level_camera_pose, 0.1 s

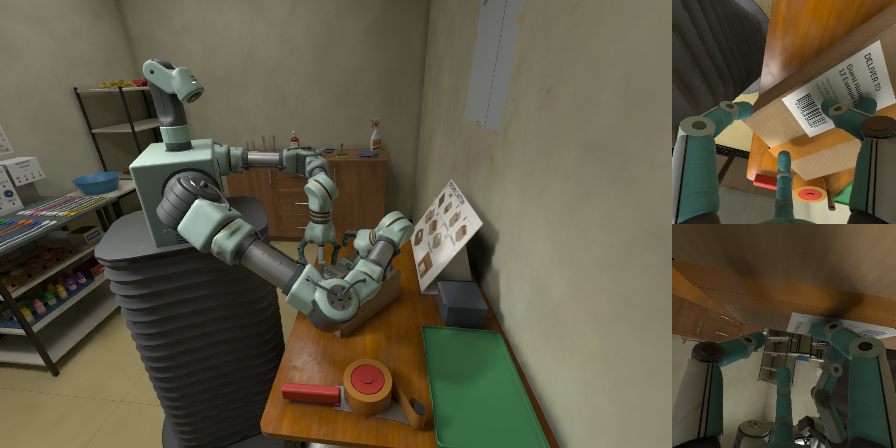R 34 518 853, -47 64 61, -88 -24 -42, 57, tips 0 -33 147, 41 16 146, -28 16 146. L -69 521 784, -8 99 -6, 79 10 60, 84, tips 0 55 147, 41 -24 147, -41 -23 147. Base. Camera 662, -1 44 90, 100 3 0
R508629463453564561412476458057t500500500i500500500m500500500 L483630446492599494579510560084t500500500i500500500m500500500 B500500500

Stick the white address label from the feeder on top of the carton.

R514622455453564561412476458071t500499500i517504498m498501500 L478623454492599494579511560082t500496499i501499500m499499500
